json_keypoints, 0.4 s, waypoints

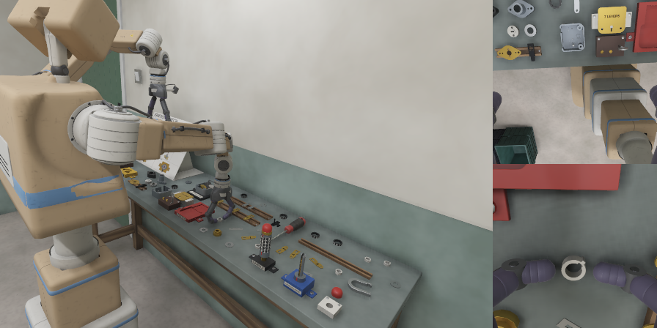R 467 -111 -2, 0 0 -100, 100 -1 0, 29, tips 0 -24 130, 0 22 130. L 400 207 326, 0 0 -100, 0 -100 0, 126, tips 0 75 146, 0 -74 147. Base. Camera -206 -851 569, 69 65 -32, 70 -71 7
{"right": {"points": [467.8, -110.8, 118.2, 442.7, -110.3, -1.7, 492.0, -111.1, -1.9], "thumb": [0.0, -23.6, 129.9], "index": [0.0, 22.3, 130.2]}, "left": {"points": [400.4, 206.7, 446.2, 400.1, 133.6, 326.3, 400.2, 279.7, 326.2], "thumb": [0.0, 74.6, 146.0], "index": [0.0, -74.0, 146.6]}, "base": [0.0, 0.0, 0.000]}

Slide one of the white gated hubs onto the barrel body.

{"right": {"points": [467.5, -110.8, 118.2, 447.5, -110.5, -1.8, 487.1, -110.9, -1.9], "thumb": [0.0, -17.7, 129.9], "index": [0.0, 18.3, 130.2]}, "left": {"points": [400.5, 205.7, 446.3, 400.2, 132.7, 326.3, 400.3, 278.8, 326.3]}, "base": [-0.3, -0.5, 0.000]}
